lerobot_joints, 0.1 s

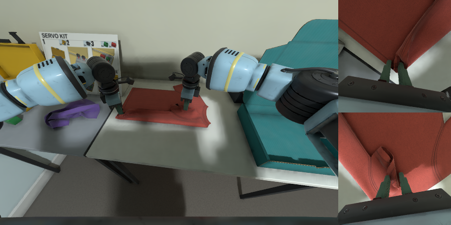R joints 126 15 -98 67 94 -84 -21, 626 -86 27, 0 0 -100, 95 -30 0, 25. L joints 121 39 -89 87 86 -89 -18, 590 230 28, 1 1 -100, -92 -40 -1, 20. Torso joints 277. Base. Head 0 49. Camera 231 0 425, 66 0 -75, 0 -100 0
{"right_j1.pos": 126.3, "right_j2.pos": 14.9, "right_j3.pos": -97.6, "right_j4.pos": 67.3, "right_j5.pos": 94.0, "right_j6.pos": -83.7, "right_j7.pos": -20.5, "right_grip.pos": 23, "left_j1.pos": 121.0, "left_j2.pos": 38.9, "left_j3.pos": -88.5, "left_j4.pos": 87.4, "left_j5.pos": 86.3, "left_j6.pos": -89.0, "left_j7.pos": -18.2, "left_grip.pos": 18, "t1.pos": 277.3, "forward.pos": 0.0, "left.pos": 0.0, "turn_left.pos": 0.0, "pan.pos": 0.0, "tilt.pos": 48.7}

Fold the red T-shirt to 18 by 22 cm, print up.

{"right_j1.pos": 126.4, "right_j2.pos": 14.5, "right_j3.pos": -97.4, "right_j4.pos": 65.9, "right_j5.pos": 94.1, "right_j6.pos": -84.0, "right_j7.pos": -21.0, "right_grip.pos": 32, "left_j1.pos": 121.2, "left_j2.pos": 38.8, "left_j3.pos": -88.4, "left_j4.pos": 86.5, "left_j5.pos": 86.4, "left_j6.pos": -89.3, "left_j7.pos": -18.9, "left_grip.pos": 25, "t1.pos": 277.3, "forward.pos": 0.0, "left.pos": 0.0, "turn_left.pos": 0.0, "pan.pos": -0.1, "tilt.pos": 48.7}
